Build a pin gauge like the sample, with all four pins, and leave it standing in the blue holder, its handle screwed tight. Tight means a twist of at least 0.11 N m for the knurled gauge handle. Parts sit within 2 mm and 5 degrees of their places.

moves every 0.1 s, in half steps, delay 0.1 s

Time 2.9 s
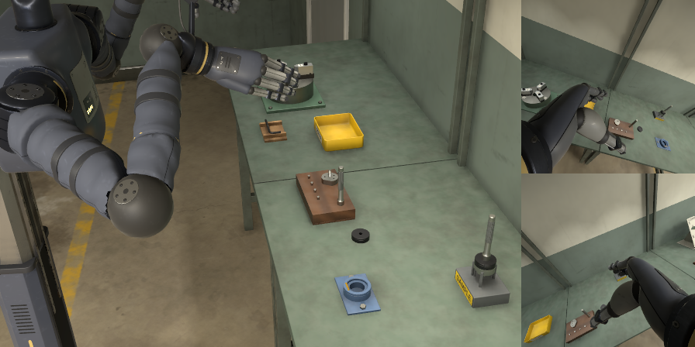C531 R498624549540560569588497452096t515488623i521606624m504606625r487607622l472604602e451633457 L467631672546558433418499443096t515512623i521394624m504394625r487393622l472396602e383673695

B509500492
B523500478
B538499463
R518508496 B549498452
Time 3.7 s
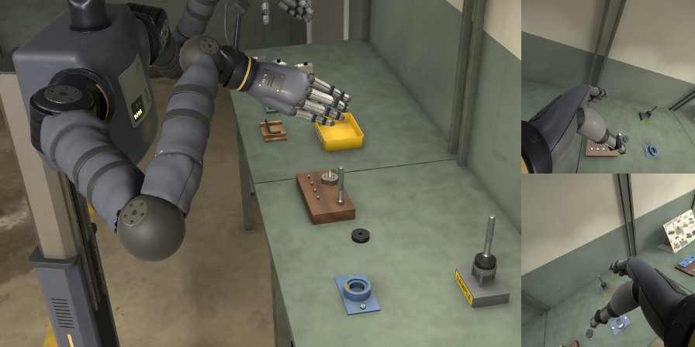C531 R520625526552560561577497437096t515488623i521606624m504606625r487607622l472604602e455633443 L511632652533558426409498458096t515512623i521394624m504394625r487393622l472396602e432673690

B522499480
R490494506
R491494508 L488498507
hold
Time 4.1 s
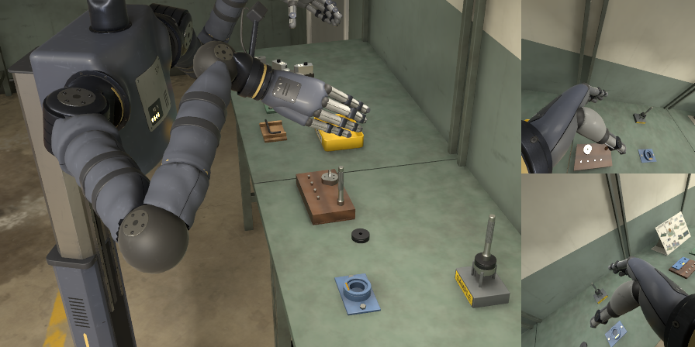C531 R526624516556560557573497432096t515488623i521606624m504606625r487607622l472604602e457633438 L526631642528558424407498464096t515512623i521394624m504394625r487393622l472396602e450673685

hold
hold
hold
hold
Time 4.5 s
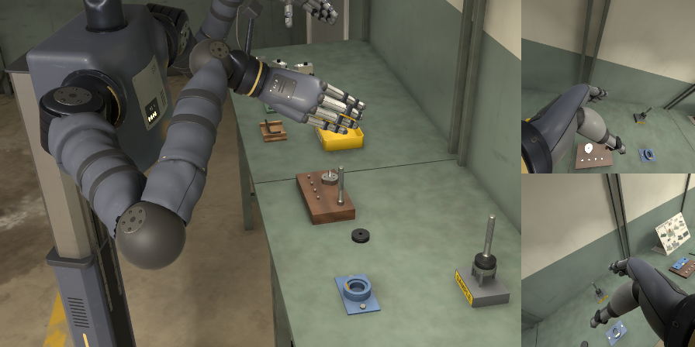C531 R526624516556560557573496432096t515488623i521606624m504606625r487607622l472604602e458633438 L525631643528558424407499464096t515512623i521394624m504394625r487393622l472396602e450673685

hold
hold
hold
hold
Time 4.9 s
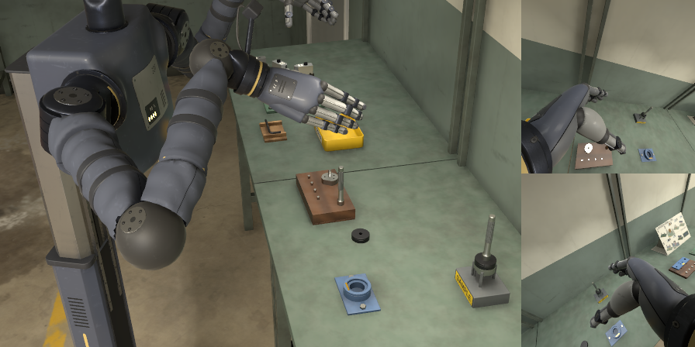C531 R525624517556560557573496432096t515488623i521606624m504606625r487607622l472604602e458633438 L525631643528558424407499464096t515512623i521394624m504394625r487393622l472396602e450673685

Li498500500m500512501r500507501l500501500
Li496500500m500543488r500533498l502518507
Li495500500m501558464r502561474l505549500
Lm502541455r502553453l507561474
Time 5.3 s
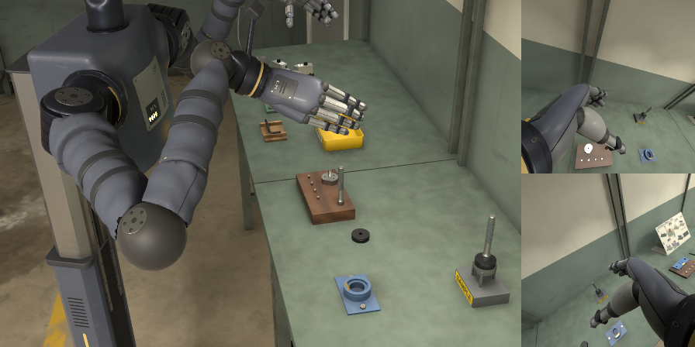C531 R526624516556560557573497432096t515488623i521606624m504606625r487607622l472604602e457633438 L525631643528558424407499464086t515512623i518395624m504427619r487418621l473408607e450673685

Li498500500m502517467r504527453l505541452
Lm501504487l503514463
Lm500502493r500501492l500500483
Lr500500498
